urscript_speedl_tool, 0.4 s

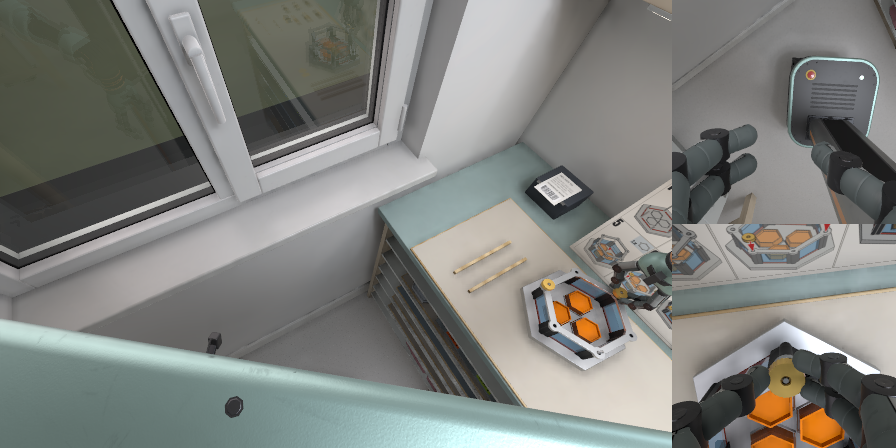R 673 725 251, 0 100 0, 40 0 -92, 17, tips 0 -18 146, 12 14 146, -12 18 147. L -227 719 47, 0 100 0, 99 0 -15, 38, tips 0 28 146, 12 -27 147, -12 -27 147. Base. Camera 826, 0 86 51, 100 0 0

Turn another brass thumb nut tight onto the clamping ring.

speedl(in_tool([0.002, 0.000, 0.000, 0.01, 0.00, 2.01]), a=5) # right
rq_move(250) # right
set_thumb([0.000, 0.000, 0.000]) # right
set_index([0.000, 0.000, 0.000]) # right
set_middle([0.000, 0.000, 0.000]) # right
speedl(in_tool([0.000, 0.000, 0.000, 0.00, 0.00, 0.00]), a=5) # left
rq_move(177) # left
set_thumb([0.000, 0.000, 0.000]) # left
set_index([0.000, 0.000, 0.000]) # left
set_middle([0.000, 0.000, 0.000]) # left
set_base([0.000, 0.000, 0.000])
